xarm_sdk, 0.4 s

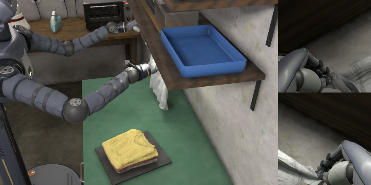R 782 -152 1184, 79 28 -55, 55 8 83, 0, tips 15 37 125, 21 49 125, 7 49 126, -13 47 122, -28 49 109. L 784 272 1186, 80 -27 -54, -55 5 -84, 0, tips 15 -41 124, 23 -51 126, 2 -46 125, -13 -47 122, -28 -48 109. Base. Camera 387 -1309 1856, 17 81 -56, 98 -22 -2
right.set_servo_cartesian([781.9, -152.1, 1184.3, 123.2, -5.1, 106.1])
right.set_gripper_position(0)
right.move_thumb(14.7, 37.3, 124.6)
right.move_index(21.2, 49.1, 125.2)
right.move_middle(6.6, 49.3, 126.3)
right.move_ring(-12.6, 46.9, 121.6)
right.move_little(-27.6, 49.1, 109.0)
left.set_servo_cartesian([784.4, 272.2, 1186.1, -122.8, -6.1, -104.8])
left.set_gripper_position(0)
left.move_thumb(14.9, -41.2, 124.1)
left.move_index(23.1, -51.3, 126.0)
left.move_middle(2.5, -46.1, 125.3)
left.move_ring(-12.5, -46.8, 122.0)
left.move_little(-28.0, -48.4, 109.4)
base.move(0.0, 0.0, 0.0)

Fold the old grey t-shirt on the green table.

right.set_servo_cartesian([839.5, -153.0, 1185.0, 121.7, -5.1, 106.3])
right.move_thumb(18.7, 69.9, 109.1)
right.move_index(18.9, 31.0, 116.3)
right.move_middle(4.9, 39.5, 120.3)
right.move_ring(-12.6, 46.5, 121.6)
right.move_little(-27.5, 49.1, 108.9)
left.set_servo_cartesian([839.3, 271.4, 1183.9, -121.9, -5.3, -104.2])
left.move_thumb(19.4, -71.6, 108.1)
left.move_index(18.5, -31.5, 116.6)
left.move_middle(4.8, -38.8, 120.5)
left.move_ring(-12.5, -47.5, 121.9)
base.move(0.1, 0.0, 0.0)
